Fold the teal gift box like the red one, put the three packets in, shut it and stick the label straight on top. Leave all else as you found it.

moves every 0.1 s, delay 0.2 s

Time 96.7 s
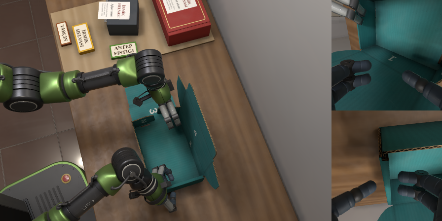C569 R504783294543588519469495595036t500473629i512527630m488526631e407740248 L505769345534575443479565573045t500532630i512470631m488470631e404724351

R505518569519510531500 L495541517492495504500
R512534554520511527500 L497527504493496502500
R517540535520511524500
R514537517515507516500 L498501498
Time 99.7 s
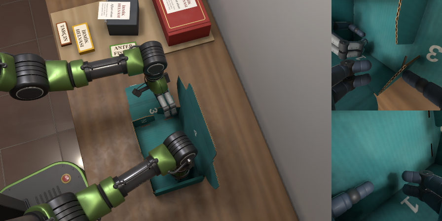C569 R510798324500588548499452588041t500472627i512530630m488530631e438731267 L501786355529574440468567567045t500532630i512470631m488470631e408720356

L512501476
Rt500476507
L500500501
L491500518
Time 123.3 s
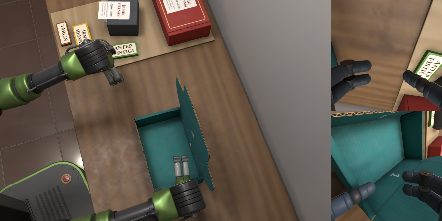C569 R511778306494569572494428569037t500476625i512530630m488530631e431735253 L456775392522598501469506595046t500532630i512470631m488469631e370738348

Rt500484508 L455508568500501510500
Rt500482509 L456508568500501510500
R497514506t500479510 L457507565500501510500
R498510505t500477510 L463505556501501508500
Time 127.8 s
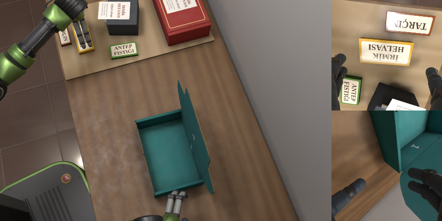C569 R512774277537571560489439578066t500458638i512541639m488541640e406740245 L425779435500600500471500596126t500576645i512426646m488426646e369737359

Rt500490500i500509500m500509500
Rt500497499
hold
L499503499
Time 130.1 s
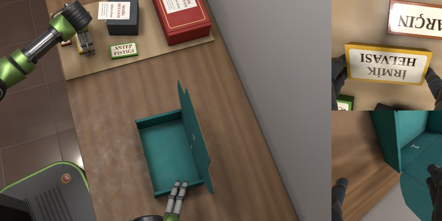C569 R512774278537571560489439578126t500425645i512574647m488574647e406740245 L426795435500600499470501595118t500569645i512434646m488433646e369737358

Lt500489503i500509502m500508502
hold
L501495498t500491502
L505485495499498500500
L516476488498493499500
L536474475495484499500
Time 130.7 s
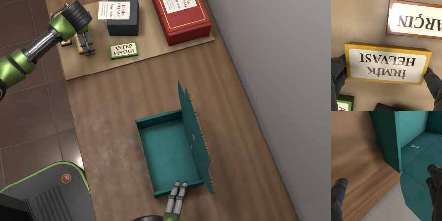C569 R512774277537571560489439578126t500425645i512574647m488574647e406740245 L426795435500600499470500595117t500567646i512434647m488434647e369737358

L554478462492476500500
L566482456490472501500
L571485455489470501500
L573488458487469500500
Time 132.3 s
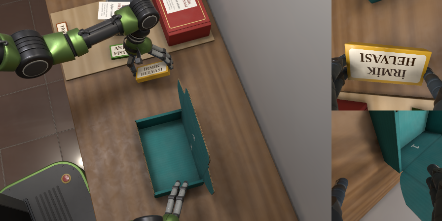C569 R512774277537571560490439578126t500425645i512574647m488574647e406740245 L489783395539588474408537487116t500567646i512434647m488434647e407717371

L494487477489471495500
L492485476488471495500
L492484474489471496500
L492484471491471499500
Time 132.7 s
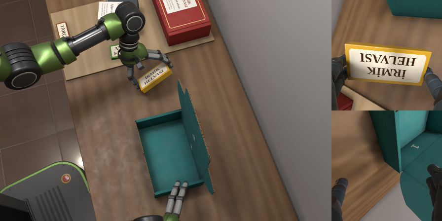C569 R512774277537571560489439578126t500425645i512574647m488574647e406740245 L489780388554582479422539451116t500567646i512434647m488434647e396726366

L492484467493470502500
L492484465493470504500
L493485464494470505500
L496487462494471506500
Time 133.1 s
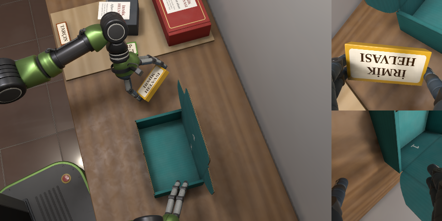C569 R512774277537571560489439578126t500425645i512574647m488574647e406740245 L487774378561579492446534423116t500567646i512434647m488434647e385733358

L499490460495472508500
L500492459495472509500t500492502m500508502
L504495454494471511500
L510501441491469515500
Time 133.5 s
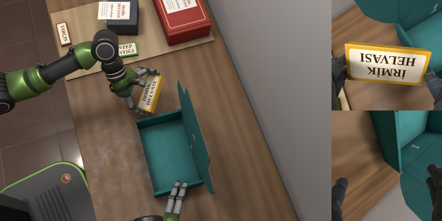C569 R512774277537571560489439578126t500425645i512574647m488574647e406740245 L485770366555583507474525407116t500567646i512434647m488434647e378736351

L518507429488470519500
L524514422485474524500
L525522427483479526500
L521534439484485525500
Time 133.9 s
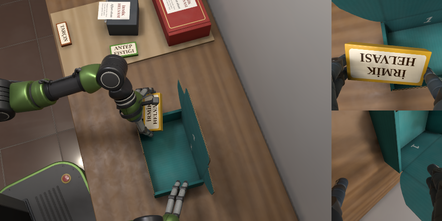C569 R512774277537571560490439578126t500425645i512574647m488574647e406740245 L488770347535592516506515401116t500567646i512434647m488434647e383735346

L515544456487491519500
L506549476492496511500
L500546491
L497534500
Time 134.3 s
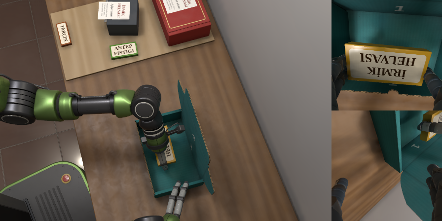C569 R513774277537571560490439578126t500425645i512574647m488574647e406740245 L495780325507600505524503403116t500567646i512434647m488434647e402726341

L498521502
L499510501
L499505501
hold
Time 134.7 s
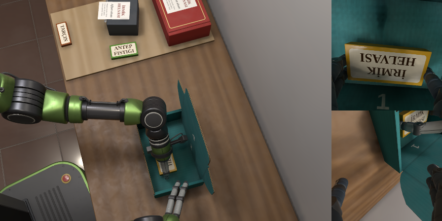C569 R512774277537571560490439578126t500425645i512574647m488574647e406740245 L496795321500600500526500403116t500567646i512434647m488434647e406723341

hold
L498499500500499500500
hold
L499499500
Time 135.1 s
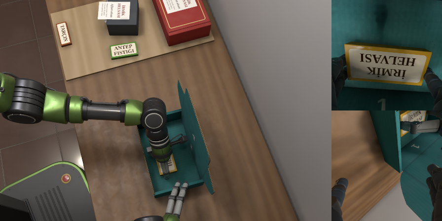C569 R513774277537571560490439578126t500425645i512574647m488574647e406740245 L496797321500600500526500403116t500567646i512434647m488434647e406723341

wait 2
Lt500496501i500505501m500505501
Lt500499500i500501500m500501500
Lt500501500i500499500m500499500
Lt500502500i500497500m500497500
Lt500503500i500496500m500496500
Lt500505500i500495500m500495500
Lt500505500
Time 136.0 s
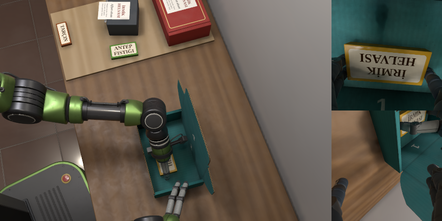C569 R513774277537571560490439578126t500425645i512574647m488574647e406740245 L496797321500600500526500404122t500570645i512431647m488431646e407723341

L498500501
hold
hold
L499493500
L499478500
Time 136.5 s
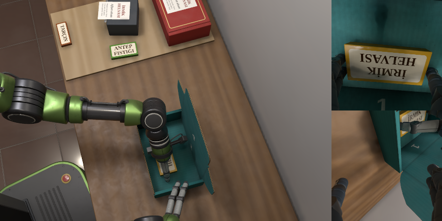C569 R513774277537571560490439578126t500425645i512574647m488574647e406740245 L496797321500600500526500404126t500575645i512426646m488426646e406723341

L497461502500498500500
L494447508502494500500
L487444520506485501500
L477451537510471501500
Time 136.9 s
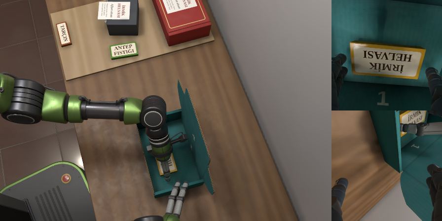C569 R513774277537571560490439578126t500425645i512574647m488574647e406740245 L496791321500600500527500404126t500575645i512426647m488426646e405724341

L468464552512460503500
L466475562513455506500
L469481568511456509500
L474488572508460512500
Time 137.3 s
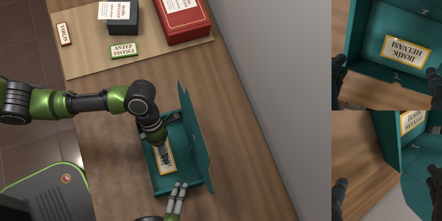C569 R513774277537571560489439578126t500425645i512574647m488574647e406740245 L490774332498600509553509416126t500575645i512426647m488426646e396729342

L478494576504464513500
L480500577501469510500
L480505577500472506500
L478510576500476501500
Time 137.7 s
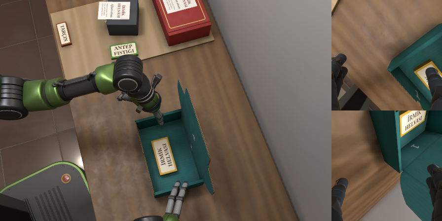C569 R512774277537571560489439578126t500425645i512574647m488574647e406740245 L481769353482597514582523448126t500575645i512426647m488426646e393731347

L477512575500478495500
L475515574500479490500
L475516574501478486500
L475517573501478484500
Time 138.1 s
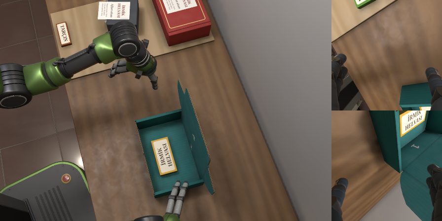C569 R513774277537571560490439578126t500425645i512574647m488574647e406740245 L473771383473596505594527480126t500575645i512426647m488426646e391731356

L477516568501479483500
L480514557501483486500
L485510540501487490500
L491505522501493494500
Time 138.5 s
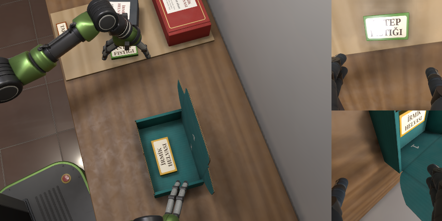C569 R512774277537571560489439578126t500425645i512574647m488574647e406740245 L465777408490600500599510506126t500575645i512426647m488426646e381733361

hold
hold
hold
L501510498t500497500i500503500m500503500
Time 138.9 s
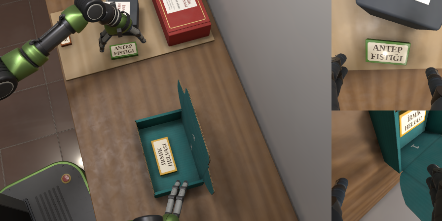C569 R512774278537571560489439578126t500425645i512574647m488574647e406740245 L462780419500600499598500518126t500575645i512426647m488426646e377734363

L501521497t500495500i500505500m500506500
L501531497t500495500i500505500
L501533498501501500500t500499500i500501500m500501500
L500528499t500493502i500505501m500505501
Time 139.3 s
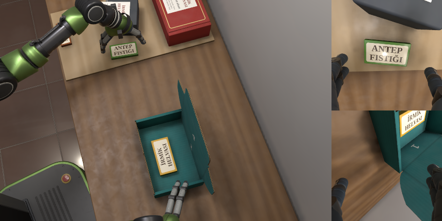C569 R512774277537571560489439578126t500425645i512574647m488574647e406740245 L462783419500600500598500517126t500572646i512430647m488430647e377734362

L499521499t500498500i500501500m500501500
L499512499t500495501i500504501m500504501
Lt500491502i500507502m500508502
L499501500t500502499i500499499m500499499
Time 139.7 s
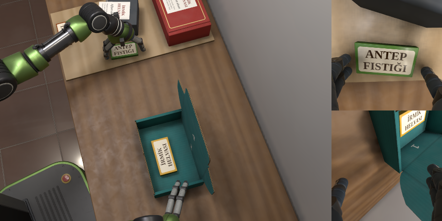C569 R512774277537571560489439578126t500425645i512574647m488574647e406740245 L463793418500600500599500517116t500567647i512434647m488434647e377735362

hold
Lt500506498m500495499
Lt500499499i500502500m500503500
Lt500496500i500505500m500505500
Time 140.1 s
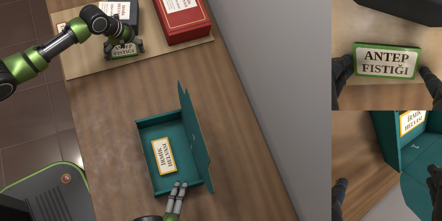C569 R512774277537571560489439578126t500425645i512574647m488574647e406740245 L463795418500600500599500517114t500566646i512435647m488435647e377735362

Lt500495500
Lt500495500i500505500m500505500
Lt500495500i500505500m500506500
Lt500495500i500505500m500506500
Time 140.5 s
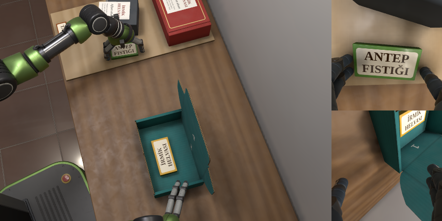C569 R512774277537571560489439578126t500425645i512574647m488574647e406740245 L463795418500600500599500517111t500565645i512437647m488437646e377735362

Lt500495500i500506500m500506500
Lt500495500i500506500m500506500
Lt500495500i500506500m500507500
Lt500498501i500502501m500503501
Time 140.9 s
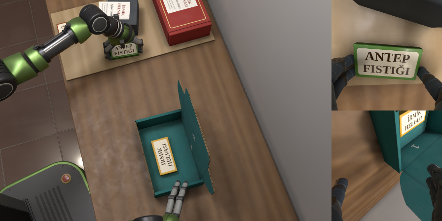C569 R512774277537571560489439578126t500425645i512574647m488574647e406740245 L462795418500600500599500517099t500558645i512442646m488443646e377735362

Lt500494501i500504501m500505501
Lt500490501i500507501m500507501
L499498499t500490501i500508501m500508501
L500488496500502500500t500490501i500509501m500509501
L501477490499506500500
L504470470498519502500m500509501
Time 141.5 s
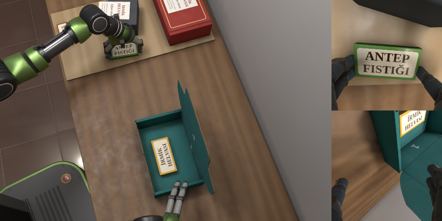C569 R512774277537571560489439578126t500425645i512574647m488574647e406740245 L463795418500600500599500517095t500556646i512443646m488444646e377735362

L507469449497533503500
L510471433496543503500
L512473428495546503500
L513476427495545502500
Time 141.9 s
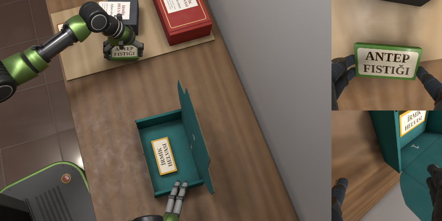C569 R512774278537571560489439578126t500425645i512574647m488574647e406740245 L464787410498600499600502498095t500556646i512444647m488444646e377735360

L515477427495542501500
L517480427496539500500
L519483426497537499500
L521487425499533497500
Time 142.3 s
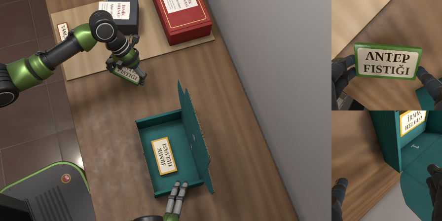C569 R512774277537571560490439578126t500425645i512574647m488574647e406740245 L468778385494600497585504447095t500556646i512444647m488444646e381735357

L523491425500529496500
L525495426501525495500
L527499427502522495500
L531503430502519495500
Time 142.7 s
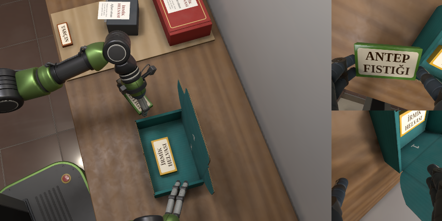C569 R512774277537571560490439578126t500425645i512574647m488574647e406740245 L475773362494600498559502420095t500556646i512444647m488444646e387733352

L534508433501516497500
L535517440500512499500
L533526449499509500500
L522536468498506500500
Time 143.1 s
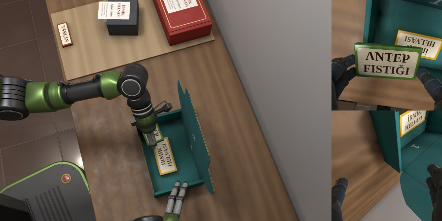C569 R512774277537571560490439578126t500425645i512574647m488574647e406740245 L486774334500600502534502406095t500556646i512444647m488444646e395730345

L510539485
L501533498
L498522502
L498513502
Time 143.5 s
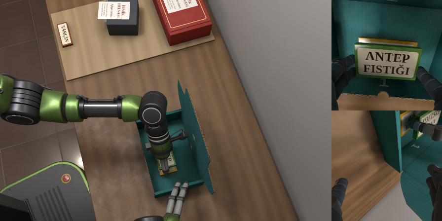C569 R513774277537571560490439578126t500425645i512574647m488574647e406740245 L496785320499600501525501403095t500556646i512444647m488444646e405724340

L499508501
hold
hold
hold
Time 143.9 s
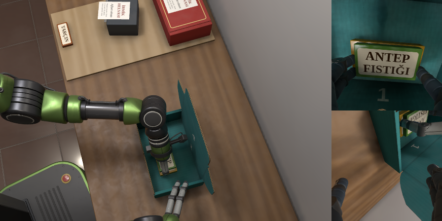C569 R512774277537571560489439578126t500425645i512574647m488574647e406740245 L496792321500600500525500403095t500556646i512444647m488444646e406723340

Lt500493501i500506501m500506501
Lt500498500i500502500m500502500
Lt500501500i500499500m500499500
Lt500502500i500498500m500498500
Lt500503500i500497500m500497500
Lt500504500i500495500m500496500
Lt500507500i500493500m500493500
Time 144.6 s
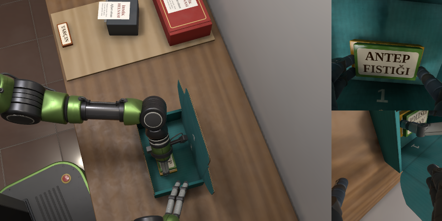C569 R513774277537571560490439578126t500425645i512574647m488574647e406740245 L496792320500600501525501403099t500558646i512442646m488442646e406723340

Li500493500m500493500
Li500497500m500496500
Li500499500m500498500
L498497501t500499500
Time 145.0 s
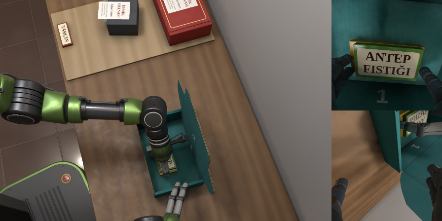C569 R513774277537571560490439578126t500425645i512574647m488574647e406740245 L496792320500600500525500403113t500565646i512435646m488436646e406723340

L498486500t500499500
L498474500i500501500m500501500
L499464500m500502500
L499463500i500501500
L499473500
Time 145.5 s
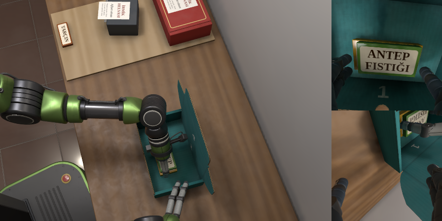C569 R513774277537571560490439578126t500425645i512574647m488574647e406740245 L496788321500600500526500403113t500564646i512435646m488435646e405724340

hold
hold
hold
L499499501
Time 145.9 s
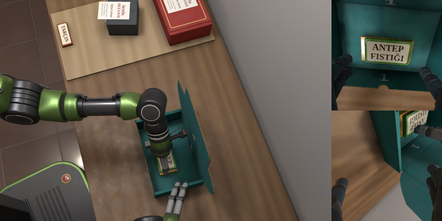C569 R512774277537571560490439578126t500425645i512574647m488574647e406740245 L495779320500600500525500403111t500564646i512436646m488437646e405724340

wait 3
L498499501
hold
hold
L499499501
hold
hold
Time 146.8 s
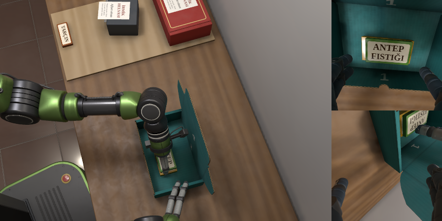C569 R513774277537571560490439578126t500425645i512574647m488574647e406740245 L495779321500600500525500403111t500564646i512436646m488437646e405724341

L489493513501495497500t500492500i500509500m500509500
L478486526501489494500t500488500i500512500m500512500
L462481542500482489500t500488500i500512500m500512500
L452481552498477486500t500488500i500512500m500512500
L445486560496474483500t500488500i500512500m500512500
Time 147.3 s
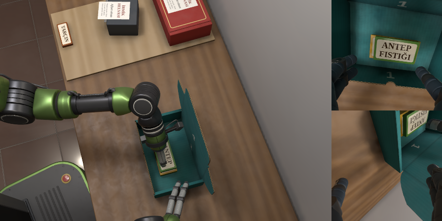C569 R513774277537571560490439578126t500425645i512574647m488574647e406740245 L493777324502600501531500405097t500558646i512443647m488444646e400727342

L444493563494472482500t500488500i500512500m500512500
L445499564494472484500t500493500i500506500m500506500
L447503564494471486500t500498500
L448506564495471491500t500493499i500505500m500505500
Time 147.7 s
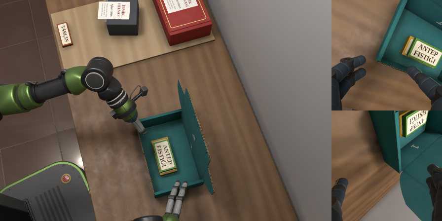C569 R512773277537571560489439578126t500425645i512574647m488574647e406740245 L474772347524597500559485420065t500542646i512459646m488459646e372738345

L448507564495471495500t500484497i500513499m500513499
L448507564496471499500t500496500i500503500m500503500
L448507564496471502500t500505501i500497500m500497500
L449507564496472505500
